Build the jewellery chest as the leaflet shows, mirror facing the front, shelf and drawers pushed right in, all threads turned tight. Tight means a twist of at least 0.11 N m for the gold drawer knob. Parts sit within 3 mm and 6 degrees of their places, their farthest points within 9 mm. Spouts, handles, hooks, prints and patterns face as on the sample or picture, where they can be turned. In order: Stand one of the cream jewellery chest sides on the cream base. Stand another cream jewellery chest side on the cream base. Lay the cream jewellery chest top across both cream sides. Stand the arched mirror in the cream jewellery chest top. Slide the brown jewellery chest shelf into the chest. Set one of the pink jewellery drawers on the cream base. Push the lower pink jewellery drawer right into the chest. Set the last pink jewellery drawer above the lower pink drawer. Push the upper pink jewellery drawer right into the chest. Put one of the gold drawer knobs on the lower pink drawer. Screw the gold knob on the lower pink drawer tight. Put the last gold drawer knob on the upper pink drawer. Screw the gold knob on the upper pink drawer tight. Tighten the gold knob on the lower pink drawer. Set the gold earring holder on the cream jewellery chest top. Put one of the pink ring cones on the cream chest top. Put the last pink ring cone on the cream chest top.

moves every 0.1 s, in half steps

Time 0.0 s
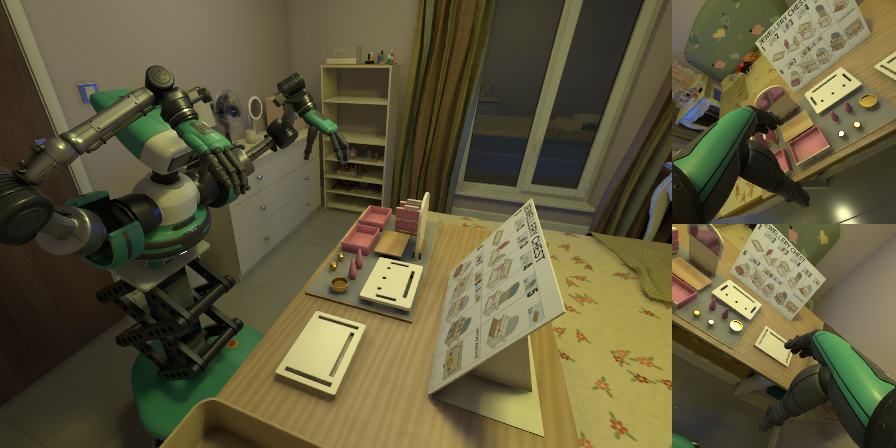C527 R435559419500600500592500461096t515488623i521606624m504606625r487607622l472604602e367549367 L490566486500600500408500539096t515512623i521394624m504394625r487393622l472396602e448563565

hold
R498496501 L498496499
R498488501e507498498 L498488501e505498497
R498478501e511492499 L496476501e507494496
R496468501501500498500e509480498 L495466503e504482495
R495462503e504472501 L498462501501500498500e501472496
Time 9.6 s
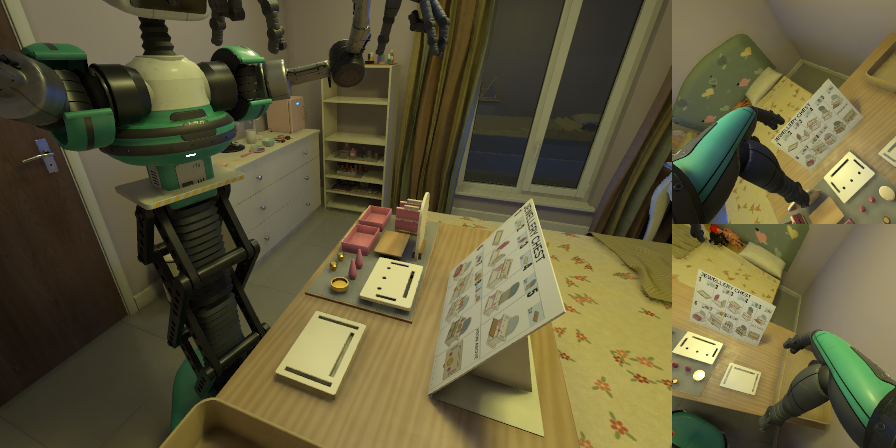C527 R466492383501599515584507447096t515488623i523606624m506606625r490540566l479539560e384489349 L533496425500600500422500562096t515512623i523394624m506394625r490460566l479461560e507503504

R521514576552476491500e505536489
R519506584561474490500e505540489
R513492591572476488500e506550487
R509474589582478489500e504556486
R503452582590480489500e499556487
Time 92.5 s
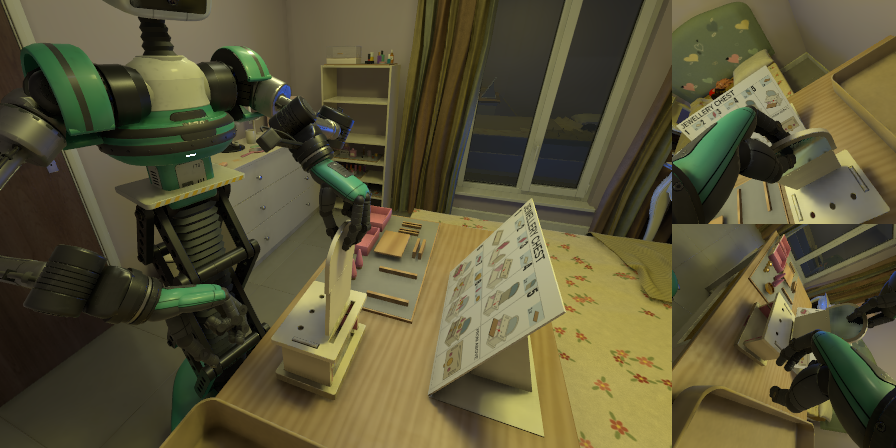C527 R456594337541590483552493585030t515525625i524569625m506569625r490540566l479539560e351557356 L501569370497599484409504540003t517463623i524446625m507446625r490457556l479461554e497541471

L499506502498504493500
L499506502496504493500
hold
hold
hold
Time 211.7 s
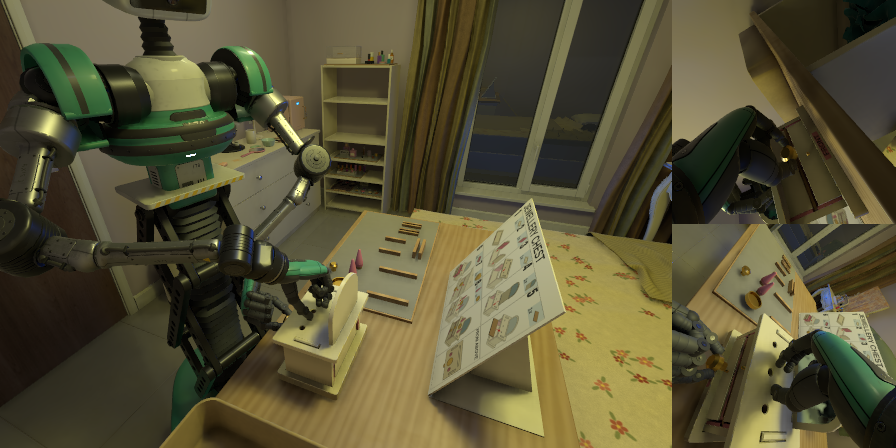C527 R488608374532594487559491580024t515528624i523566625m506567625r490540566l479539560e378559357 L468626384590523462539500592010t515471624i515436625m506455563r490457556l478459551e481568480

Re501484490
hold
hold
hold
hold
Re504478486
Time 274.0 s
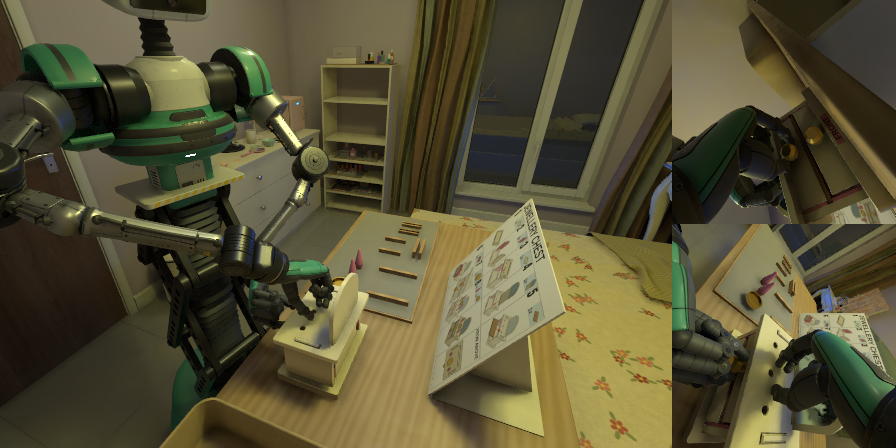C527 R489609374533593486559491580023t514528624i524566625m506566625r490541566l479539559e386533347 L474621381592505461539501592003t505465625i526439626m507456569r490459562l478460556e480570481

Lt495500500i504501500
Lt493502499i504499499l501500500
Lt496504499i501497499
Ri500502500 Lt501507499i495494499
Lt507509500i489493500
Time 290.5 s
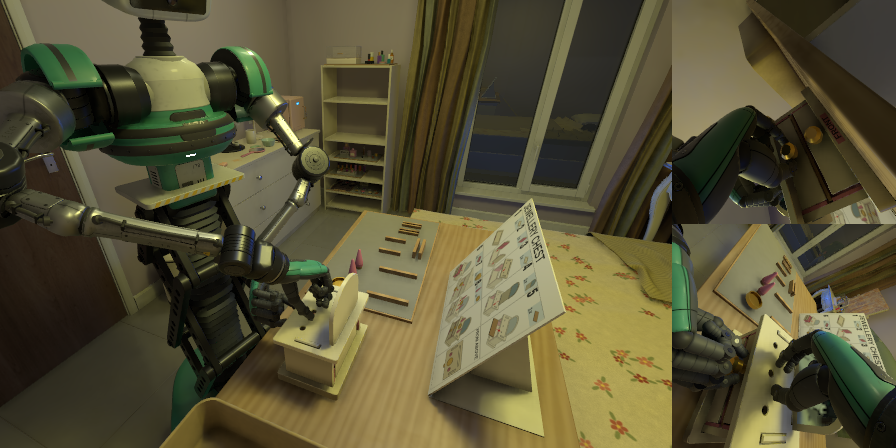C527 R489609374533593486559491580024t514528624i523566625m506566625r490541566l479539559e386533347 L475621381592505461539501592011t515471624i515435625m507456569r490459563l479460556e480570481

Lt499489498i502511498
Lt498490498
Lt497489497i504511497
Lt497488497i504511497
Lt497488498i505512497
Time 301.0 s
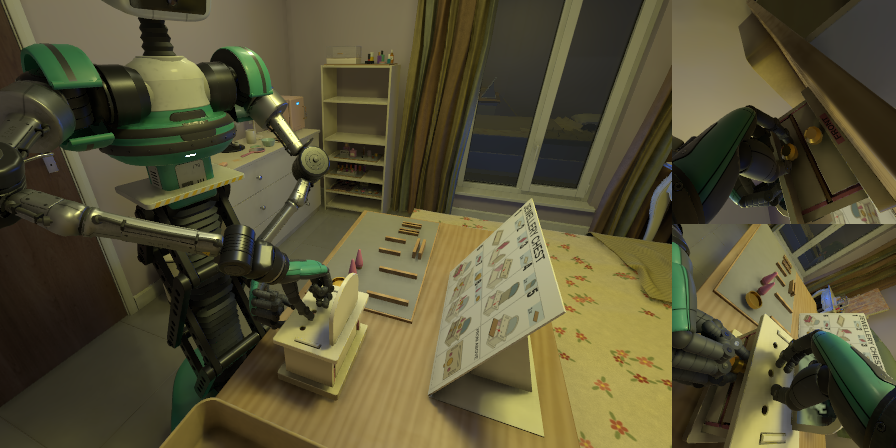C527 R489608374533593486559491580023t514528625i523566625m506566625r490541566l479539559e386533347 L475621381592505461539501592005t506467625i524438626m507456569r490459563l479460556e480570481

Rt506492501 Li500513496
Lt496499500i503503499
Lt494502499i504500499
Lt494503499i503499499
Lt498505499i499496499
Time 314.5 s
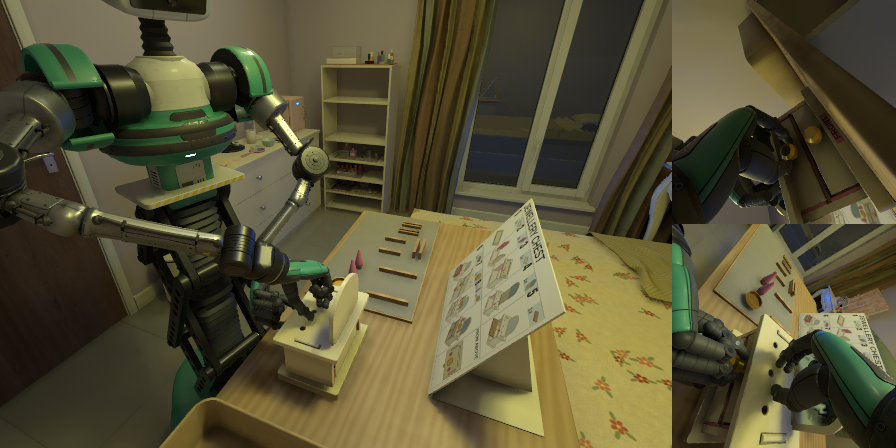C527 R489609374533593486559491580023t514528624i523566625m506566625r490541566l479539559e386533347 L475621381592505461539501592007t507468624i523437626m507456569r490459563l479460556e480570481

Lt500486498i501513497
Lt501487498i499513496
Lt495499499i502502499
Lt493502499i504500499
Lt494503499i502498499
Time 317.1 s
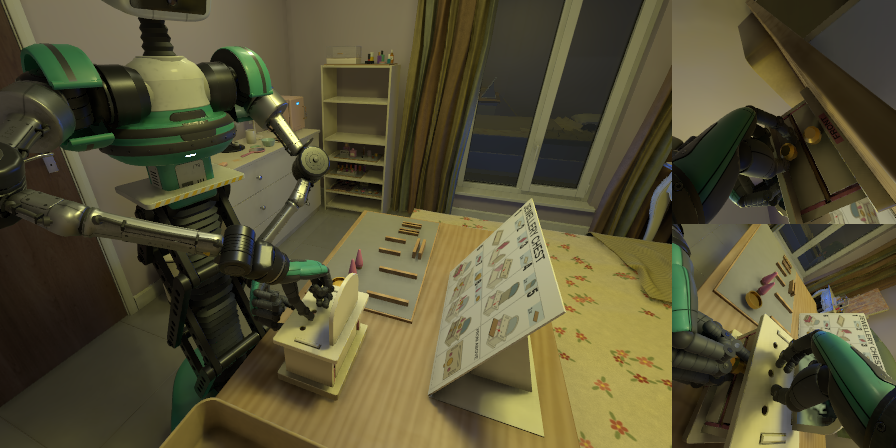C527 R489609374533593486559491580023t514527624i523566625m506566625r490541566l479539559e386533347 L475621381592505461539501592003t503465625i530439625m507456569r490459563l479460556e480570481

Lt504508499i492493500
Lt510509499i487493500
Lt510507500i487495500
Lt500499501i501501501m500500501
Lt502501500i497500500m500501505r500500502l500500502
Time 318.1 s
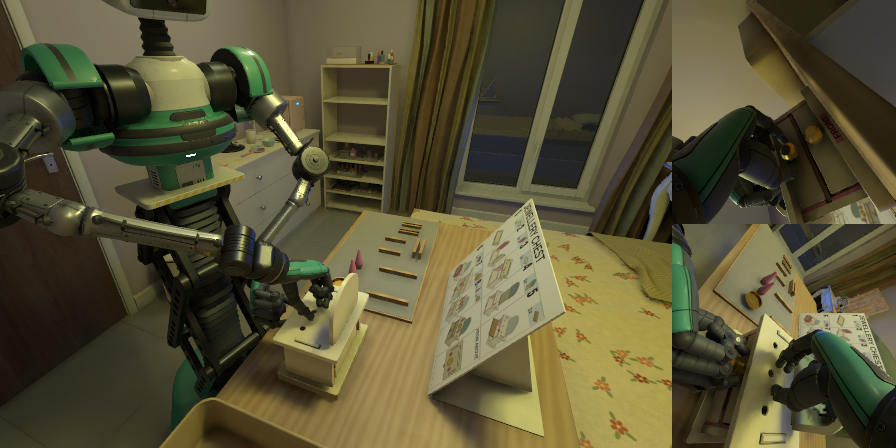C527 R489609374533593486559491580023t514528624i523566625m506566625r490541566l479539559e386533347 L475621381592505461539501592018t515477625i515430625m507457574r491460565l479461559e480570481

Li500498500
hold
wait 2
Rt506493501 L498500499
L496500501
L489502503
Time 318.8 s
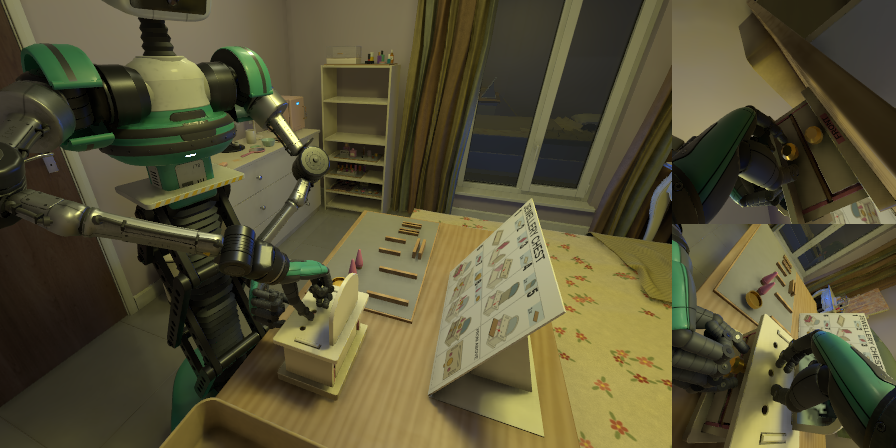C527 R489609374533593486559491580023t514528624i523566625m506566625r490541566l479539559e386533347 L474621382592505461539501592021t514478625i515428625m507457574r491460565l479461559e480570482

Rt506493502 L481502507
L475502510
L472500511
L477500508
L484500504
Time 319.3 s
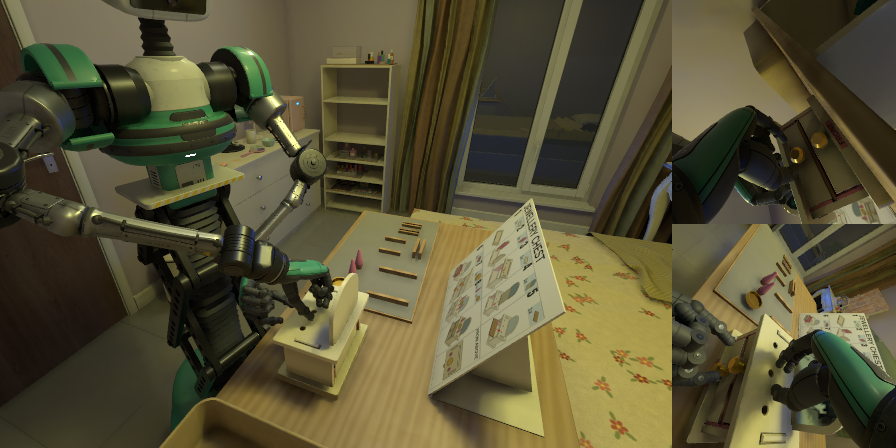C527 R489609374533593486559491580023t514528624i523566625m506566625r490541566l479539559e386533347 L468621384592505461539501592021t514478625i515428625m507457574r491460565l479461559e478572482

hold
hold
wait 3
L501502498t500504500i500495501m499500504
Lt500514501i501486501m498495523
Lt500525500i503475500m497472544
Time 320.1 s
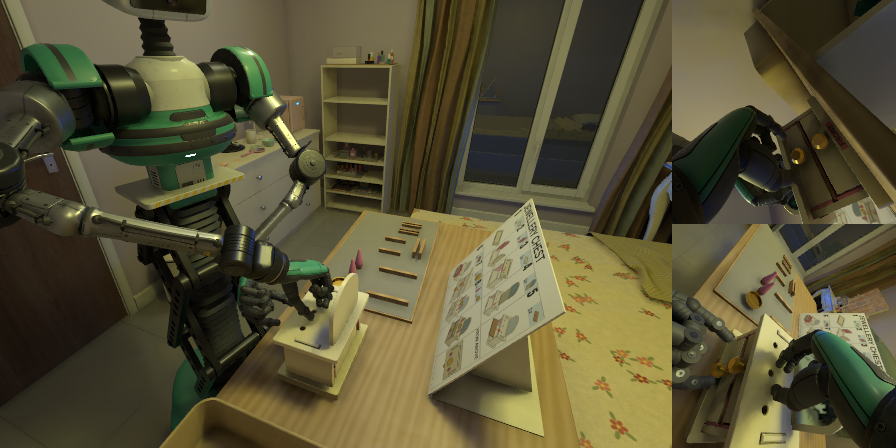C527 R489609374533593486559491580023t514528624i523566625m506566625r490541566l479539559e386533347 L468621384592505461539501592036t514487626i516417627m505456590r491460565l479461559e478572482

Lt501528498i507474498m500448543
Lt501520497i504483498m501448526
Li505491498m502464507
Lm501483500
hold
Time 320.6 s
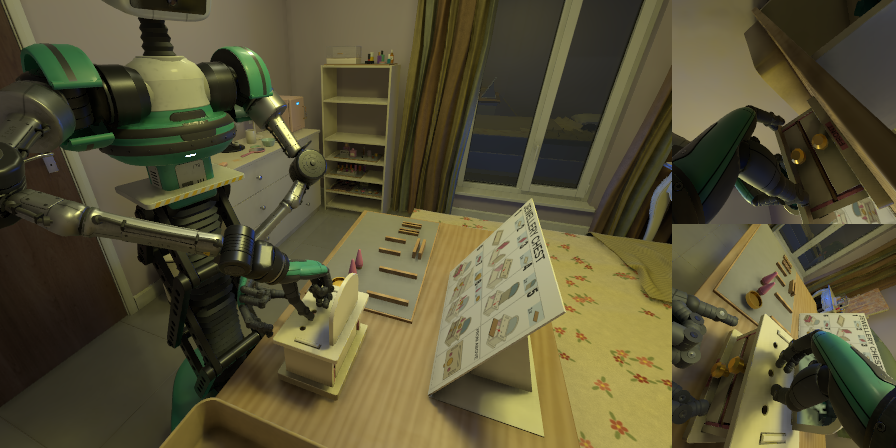C527 R489609374533593486559491580023t514528624i523566625m506566625r490541566l479539559e386533347 L467621384592505461539501592096t515512623i523396625m506395625r491460565l479461559e478572482

hold
hold
Rt506492501
hold
hold
hold
hold
hold
Rt506493502
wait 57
Lt500496501i500501500m500502500
Lt500488501i500507500m500507500
Lt500483501i500511500m500513500
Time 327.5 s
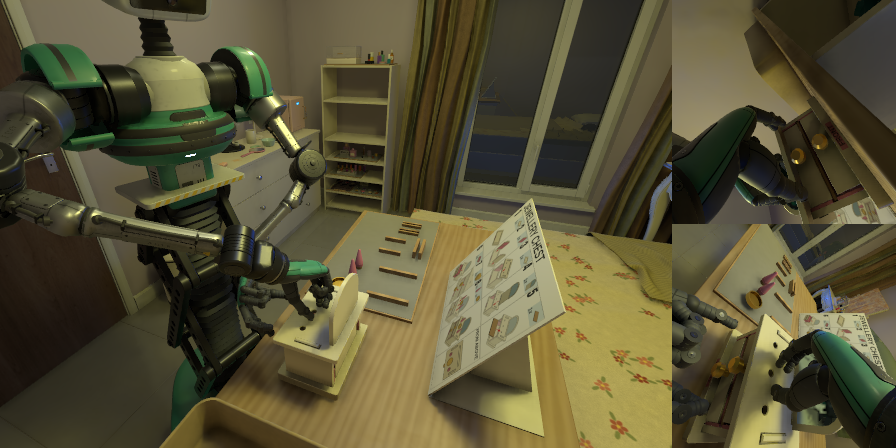C527 R489609374533593486559491580023t514528624i523566625m506566625r490541566l479539559e386533347 L467621384592505461539501592089t515504624i523402626m506399625r491460565l479461559e478572482

Lt500486500i500510499m500513500
Lt500487500i500510500m500512500
Lt500486500i500512500m500512500
Lt500486500i500513500m500512500
Lt500490500i500512500m500512500
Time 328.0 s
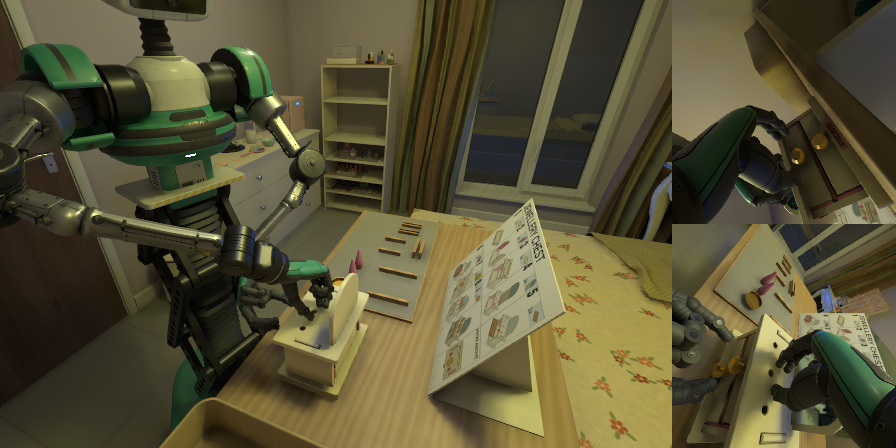C527 R489609374533593486559491580023t514528624i523566625m506566625r490541566l479539559e386533347 L468621384592505461539501592047t515482624i523421625m506419625r491460565l479461559e478572482

Lt500498500i500506500m500511500
Lt500499500i500505500m500505500
Lt500501500i500501500m501500500
Lt500489498i500506499m500504499r500500499l500500499
Lt500499500i500502500m500502500r500500501l500500501
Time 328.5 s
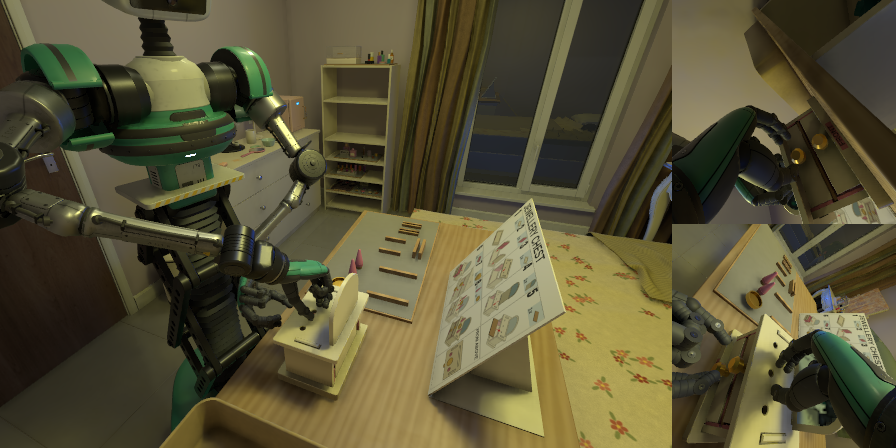C527 R489609374533593486559491580023t514528624i523566625m506566625r490541566l479539559e386533347 L467621384592505461539501592032t515475623i523429625m506428625r491460565l479461559e478572482

Lt500493499i500504499m500504499r499500500l501500500
Lt500504501i500499501m500499501r500500501l500500501
hold
hold
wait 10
L502500499499500502500
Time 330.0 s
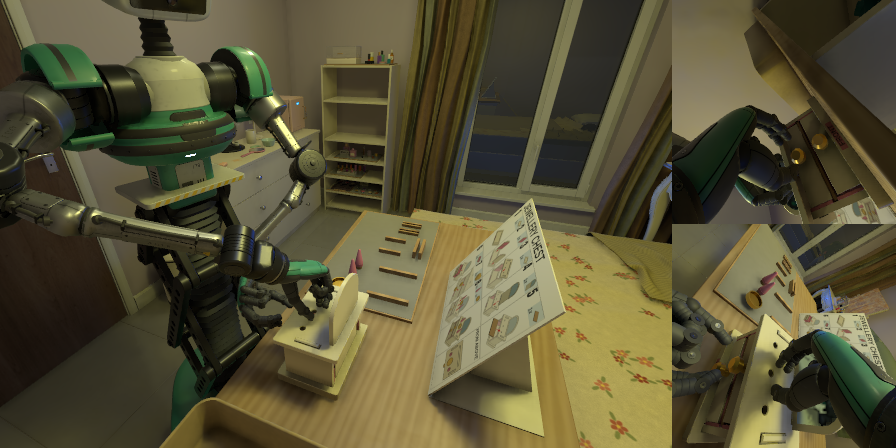C527 R489609374533593486559491580023t514528624i523566625m506566625r490541566l479539559e386533347 L467621384592505461539501592035t515478624i523428626m506428626r491460566l478461560e478572482

L502500499497500503500
L507500496495500509500
L512502493491502516500
L517502492488502520500
L521502491488502522500
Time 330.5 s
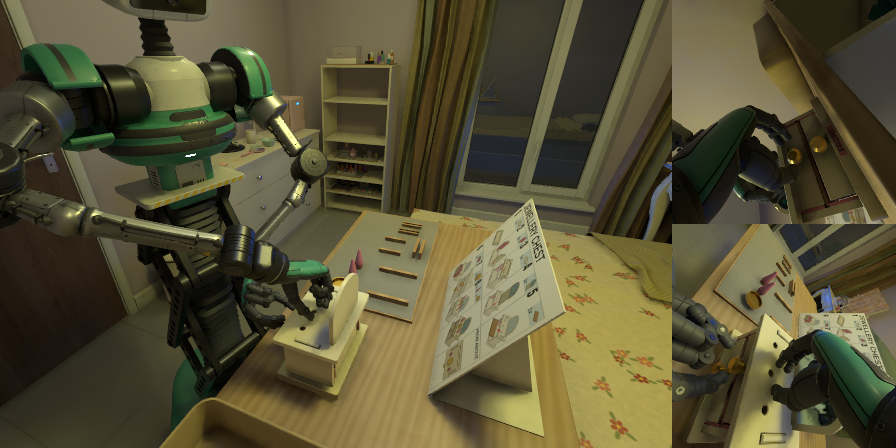C527 R489609374533593486559491580023t514528624i523566625m506566625r490541566l479539559e386533347 L470621383590513459539512591035t515478624i523428626m506428626r491460566l478461560e479572484

L524502490491500516500
L522502489495500509500
L517502490
L513500491e506492493
L508500494
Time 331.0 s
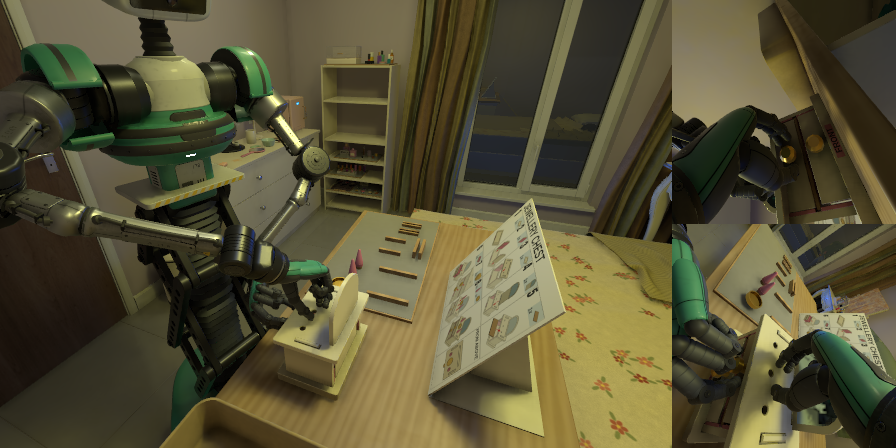C527 R489609374533593486559491580023t514528624i523566625m506566625r490541566l479539559e386533347 L474621381589517459539517591035t515478624i523428626m506428626r491460566l478461560e481571484

hold
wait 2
Lt500496500i500505500m500505500
Lt500495500i500506500m500506500
Lt500495500i500507500m500506500
Lt500496500i500507500m500506500
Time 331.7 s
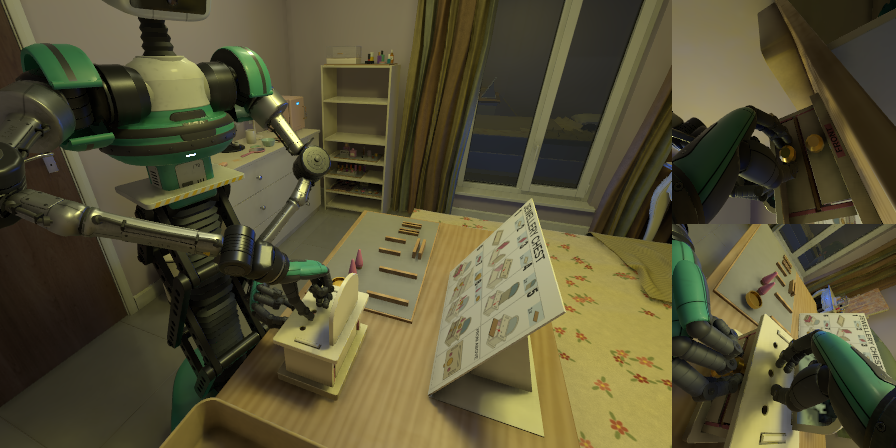C527 R489609374533593486559491580023t514528624i523566625m506566625r490541566l479539559e386533347 L474622381589517459539517591025t515474624i523434626m506434626r491460566l478461560e481570483

Lt500496500i500507500m500506500
Lt500496500i500507500m500506500
Lt500498499i500503499m500502499
Lt501485496i499507497m500506497r500500498l501500498
Lt502473491i498512495m499511494r500500497l501500497
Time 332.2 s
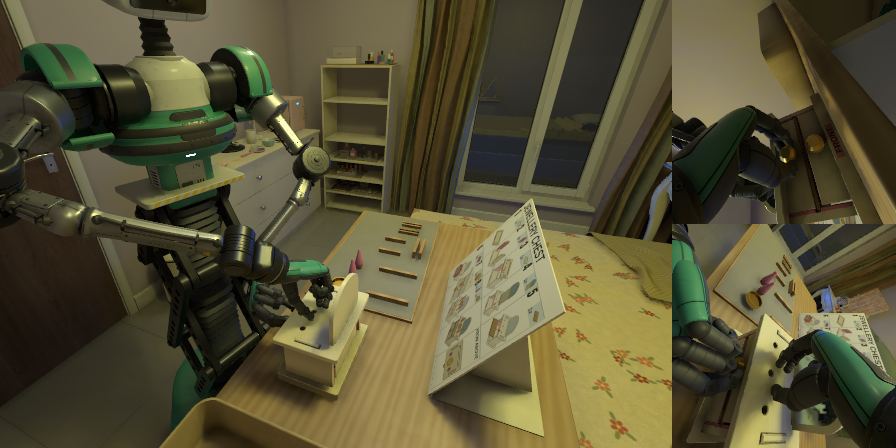C527 R489609374533593486559491580023t514528624i523566625m506566625r490541566l479539559e386533347 L474622381589517459539517591018t515472624i524440626m506438625r491460565l479461559e481570483

Lt503468488i497515494m499514493
Lt503470488r500500497l501500497
Lt503469488i497516494m500515493r500500497
Ll500500498
Lr499500497l500500498
hold
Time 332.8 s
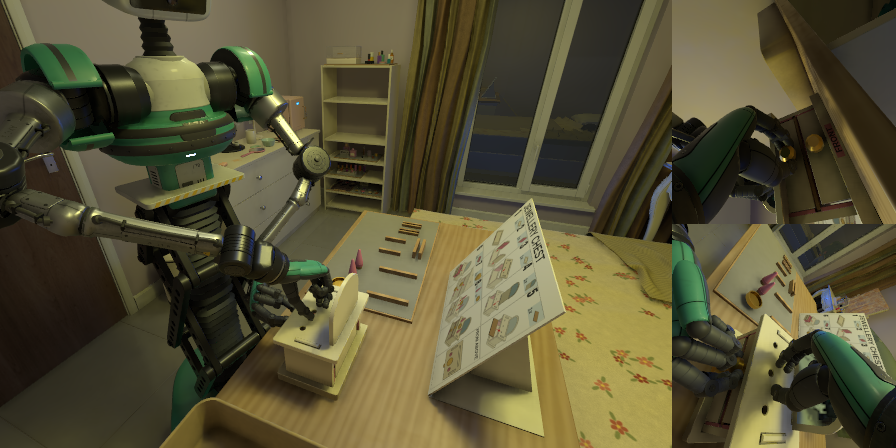C527 R489609374533593486559491580023t514528624i523566625m506566625r490541566l479539559e386533347 L474622381589517459539517591017t515471624i523440626m507438625r490460560l479461554e481570483

Lr500499497l500499498
hold
hold
L501500498504500499500t504469487r499499499l500499499
L501500498509500496500
L502500499512500495500
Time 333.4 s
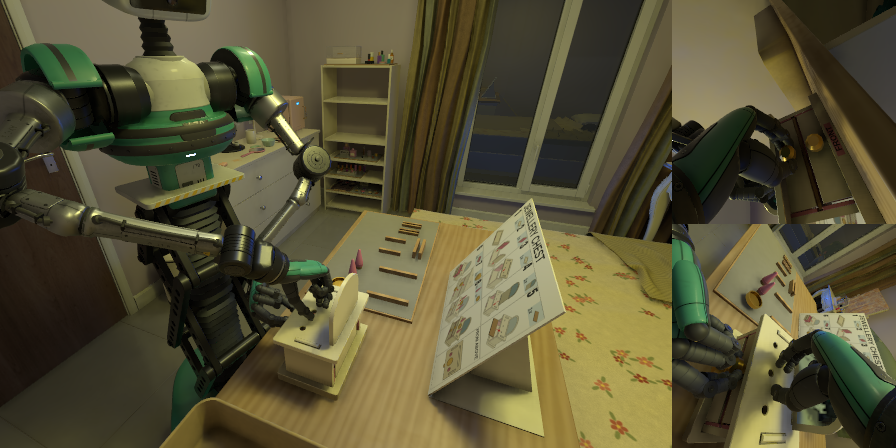C527 R489609374533593486559491580023t514528624i523566625m506566625r490541566l479539559e386533347 L474622381590517459539513591016t516470624i523440626m507438625r490459557l478459552e481570483

L502502499512500495500r500499499l500499499
L502502499511500497500
L503502497511500497500
L503502497512500495500
L503502497512500495500
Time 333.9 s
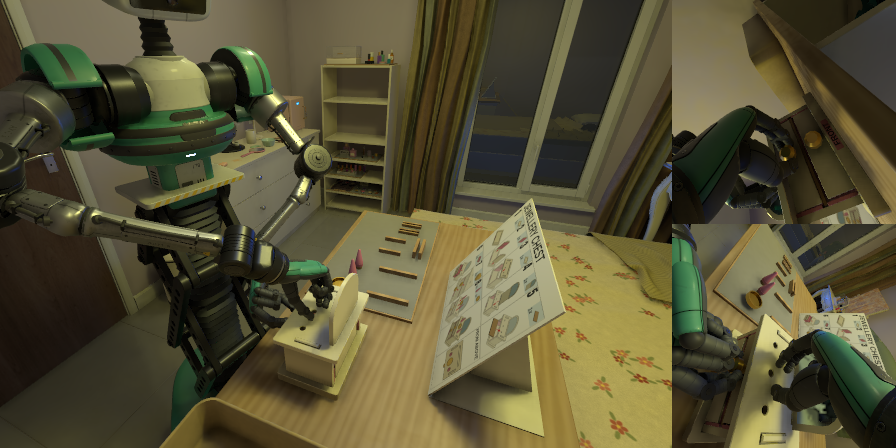C527 R489609374533593486559491580023t514528624i523566625m506566625r490541566l479539559e386533347 L474622381590517461539502592016t518470624i523439626m507439625r490458556l478458551e482569483

L502502499511500497500t500470488r500499499
L502502499511500497500
Rt506492501 L502502499512500495500
L503502497512500495500
hold
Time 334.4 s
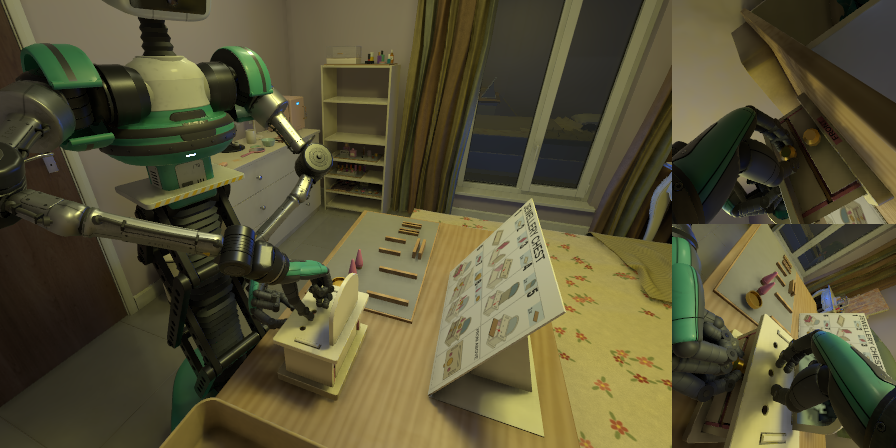C527 R489609374533593486559491580023t514528624i523566625m506566625r490541566l479539559e386533347 L474622381591517462540493592016t519471624i523440626m507440625r490457556l478458551e483568482

Rt506492502 L502502499506500500500t497469488m499512495
L502502499504500499500
L502502499504498499500
Rt506493502 L502502499504498499500
L502502499504500499500t496470487
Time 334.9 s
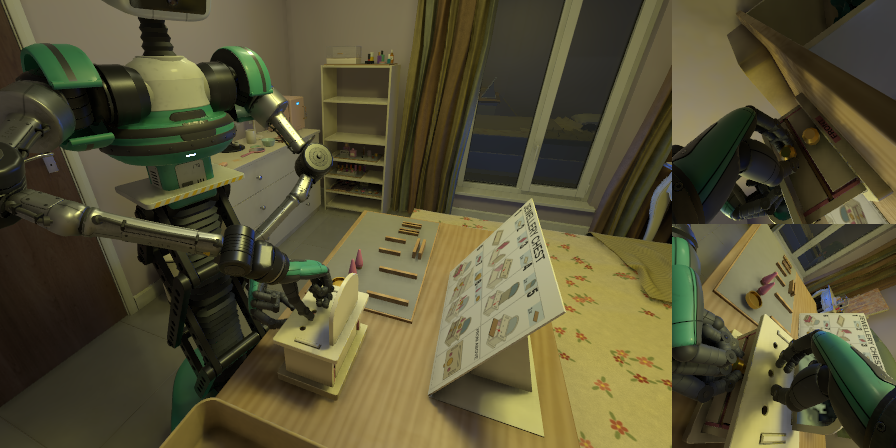C527 R489609374533593486559491580023t514528624i523566625m506566625r490541566l479539559e386533347 L474622381591518463539489591016t519470624i523439626m506440625r490457556l478458551e483568482

L503502497505500497500
L503502497505500497500
L503502497504500499500
L502502499504500499500
L502502499504500499500t495470488
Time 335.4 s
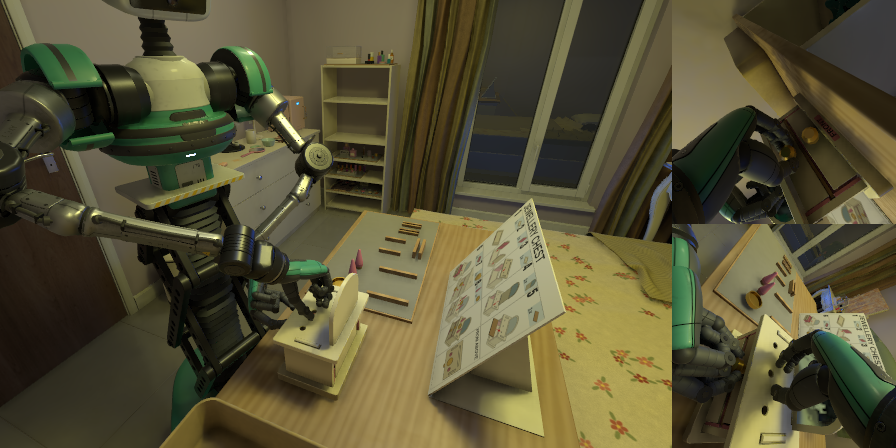C527 R489609374533593486559491580023t514528625i523566625m506566625r490541566l479539559e386533347 L474622381591517463539486591016t519470624i523439626m506440625r490457556l478458551e483568482

L503502497504500499500
Rt506492501 L503502497507500498500
Lt494470487
L503500497504500499500
L503500497504500499500
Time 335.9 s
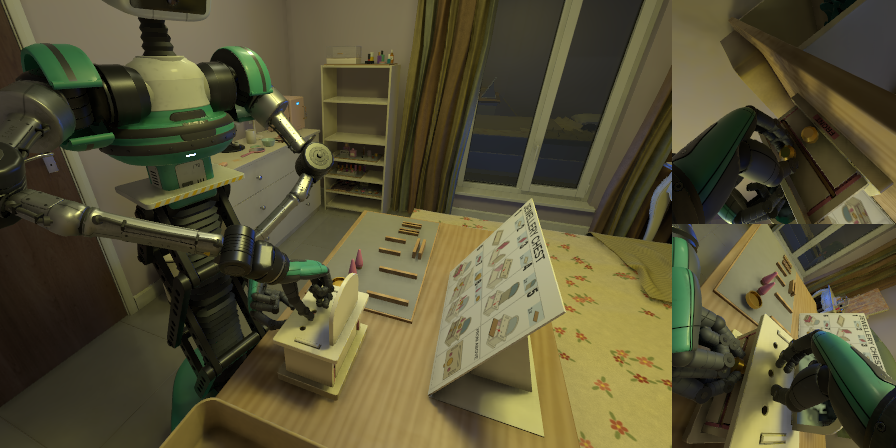C527 R489609374533593486559491580024t514527624i523566625m506566625r490541566l479539559e386533347 L474622381592518464539482590016t518470624i523440626m506440625r490457556l478458551e483568482

L502502499505500497500
L501502498500500500500
L501502498498500501500
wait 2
Rt506493501
Lt496484495i499508497m500507497
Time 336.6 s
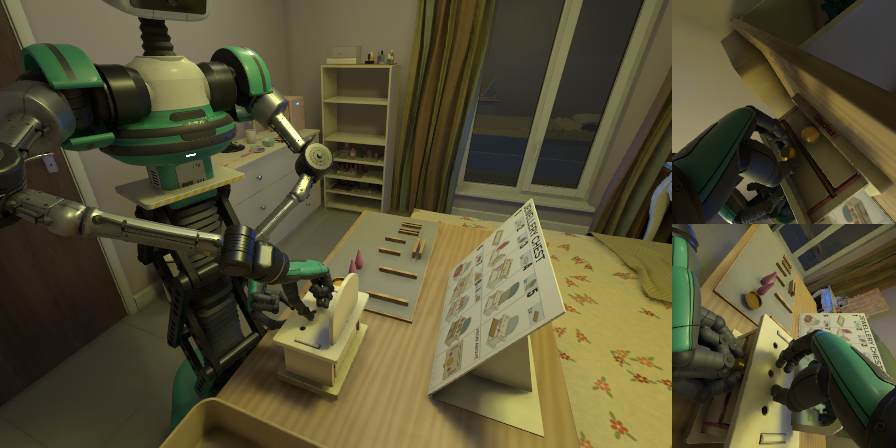C527 R489609374533593486559491580024t514527624i523566625m506566625r490541566l479539559e386533347 L474622381592517464539483590016t517470624i523440626m506439625r490457556l478458551e483568482

Lt499500500i500501500m500501500
Rt506493502 Lt500501500i500499500m500499500
Lt500501500i500498500m500498500
Rt506494502i501501500 Lt499501500i500498500m500498500
Lt499502500i500497500m500497500
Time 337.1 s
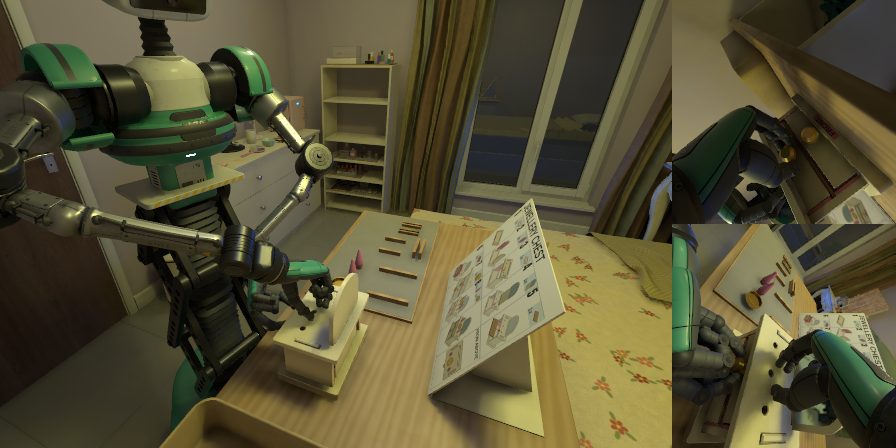C527 R489609374533593486559491580024t514528624i524566625m506566625r490541566l479539559e386533347 L474622381592517464539483590022t518473625i523437626m506437625r490457556l478458551e483568482

Lt498507500i500491500m500491500r500501504l501502502
Lr500501503l500501503
Lt498503500r500502507l500502506
Lm501498500r500501504l500501504
hold
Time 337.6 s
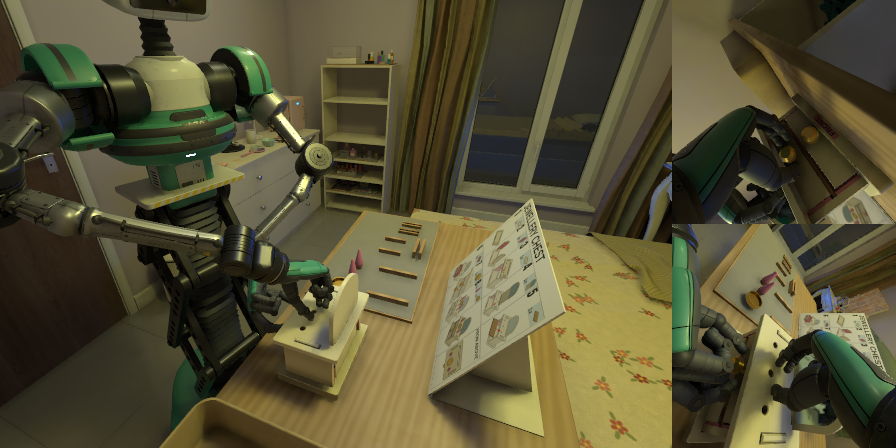C527 R489609374533593486559491580024t514528624i524567625m506566625r490541566l479539559e386533347 L474622381592517464539482590036t515479625i523428626m506428625r490459562l478461556e483568482

Lr500500502l501500502
hold
Lr500500502
L498500499r500500502l500500502
L493500502
L484502506499500502500
L477502508498500501500
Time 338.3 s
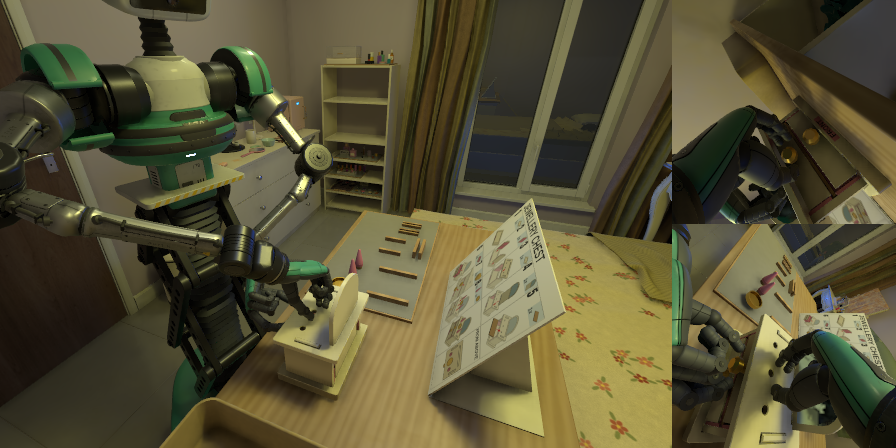C527 R489609374533593486559491580024t514528624i524567625m506566625r490541566l479539559e386533347 L472622382591518464539483590036t515479625i523428626m507428625r490459566l478461560e482568482

L473508509493500504500
L477518508484500506500
L486528505476500512500
L494536500469500514500
L501538498465500515500
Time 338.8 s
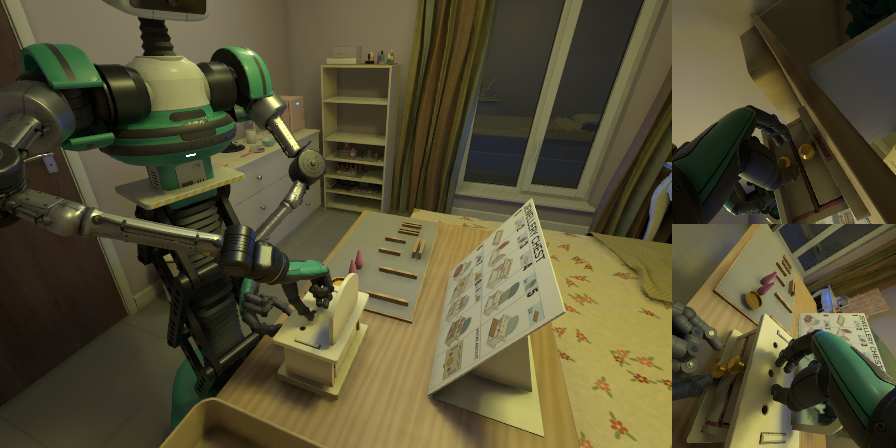C527 R489609374533593486559491580024t514528624i524567625m506566625r490541566l479539559e386533347 L467628384590518461539504592036t515479625i523428626m507428625r490459566l478461560e478573483

L504536499462500517500e470518490
Rt506493501 L509528496465500515500e475512487
L519516493472498513500
Rt506493502i499499500 L522510489481500509500
Rt506493502 L524504488490500506500
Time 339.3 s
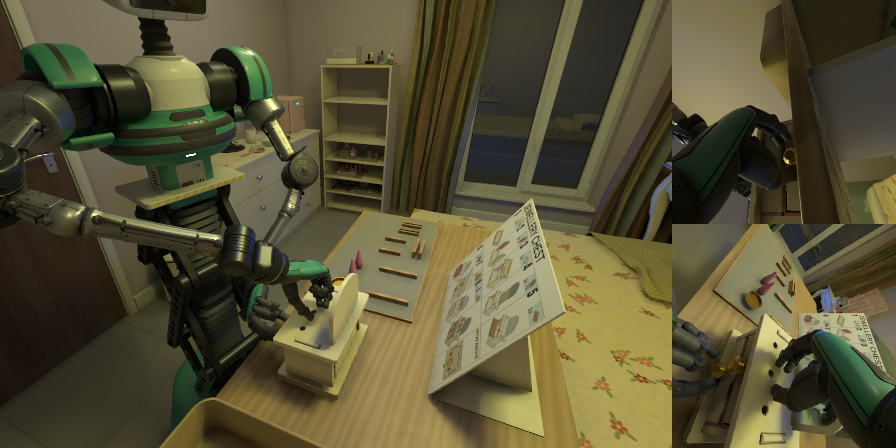C527 R489609374533593486559491580024t514528624i524566625m506566625r490541566l479539559e386533347 L471633382588517456537531588036t515479625i523428626m507428625r490459566l478461560e472576481

L519502491
L516500494
L509500496
L505502497
hold
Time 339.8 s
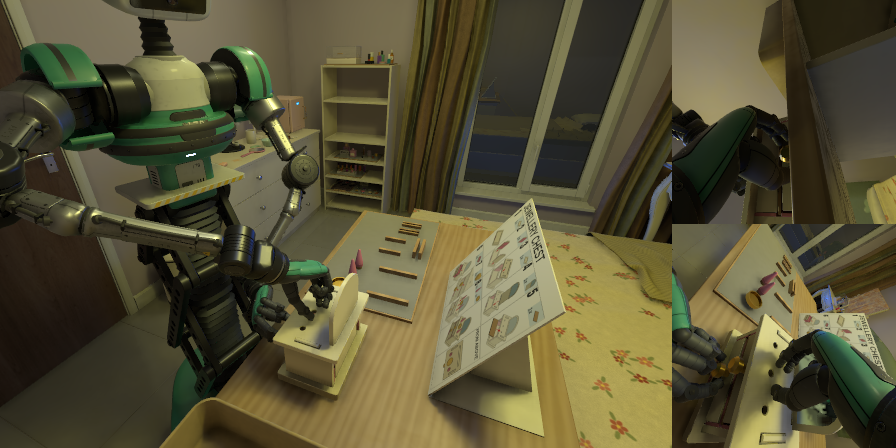C527 R489609374533593486559491580023t514528624i523566625m506566625r490541566l479539559e386533347 L473633381588518457537531588036t515479625i523428626m507428625r490459566l478461560e472575480

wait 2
Lt500494500i500507500m500505500
hold
Lt500494500i500507500m500505500
Lt500494500i500507500m500505500
Lt500495500i500507500m500505500
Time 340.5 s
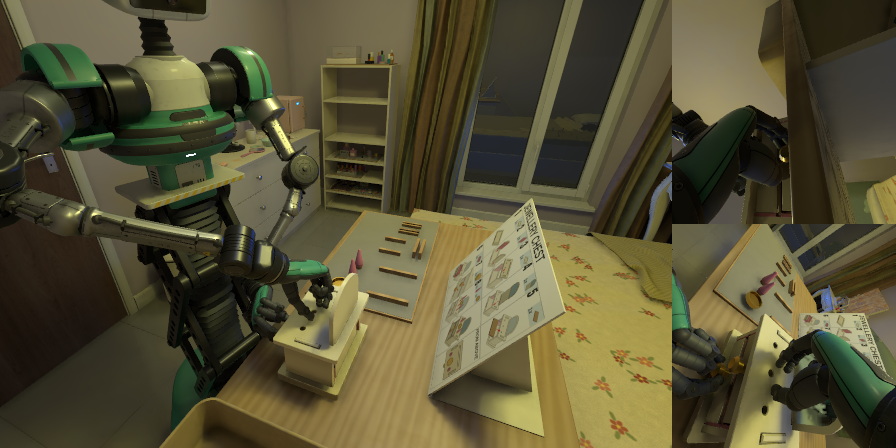C527 R489609374533593486559491580023t514528624i523566625m506566625r490541566l479539559e386533347 L473633381588518457537531588022t515472625i523437626m507434625r490459566l478461560e472575480

Lt500500499i500508499m500505500
Lt500493498i500505498m500503499
Rt506492501 Lt502480494i499509497m499507497r500500498l501500498
Lt503468489i498513495m499511495r500500497
Lt504466487i497516494m499513494l501500497
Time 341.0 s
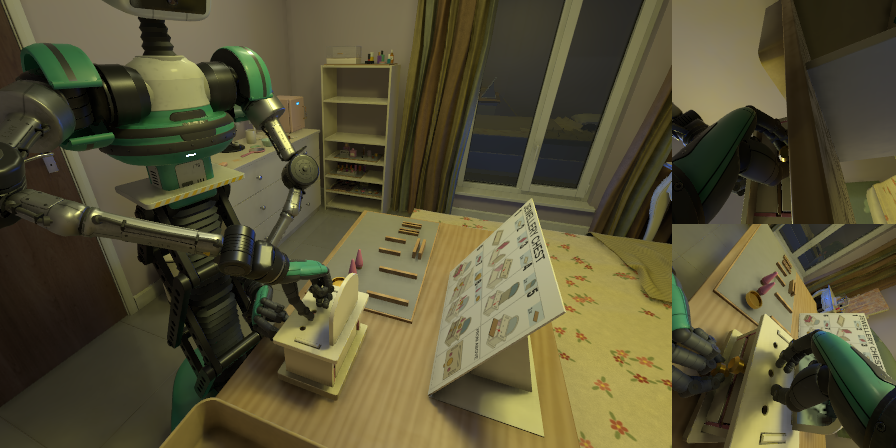C527 R489609374533593486559491580023t514528624i523566625m506566625r490541566l479539559e386533347 L473633381588518457537531588017t515471625i524440626m506437625r490459565l479461559e472575480

Li496517493m499515493r500500497
Lr500500497l500500497
Lm500516493r500500497
Rt506493502 Lr500500497l500500498
Lr500499497l500499498
